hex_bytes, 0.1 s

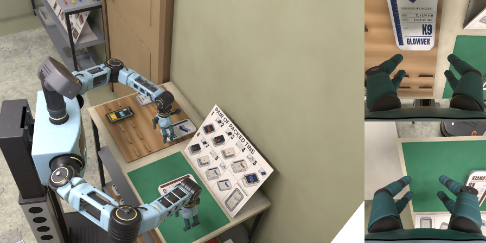R 109 1378 751, 0 100 0, -49 0 87, 52, tips 19 -34 131, 19 34 131, -19 34 131, -19 -34 131. L 4 1396 1227, 0 100 0, 50 0 -86, 85, tips 19 50 131, 19 -50 130, -19 -51 131, -19 50 131. Base. Camera 1474, 5 73 68, 100 -7 0

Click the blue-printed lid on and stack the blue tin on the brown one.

8008008008008008008898008008008008008008008008008008008008FB7CA8048008008003E9800800800800800800800800800800800800800800800
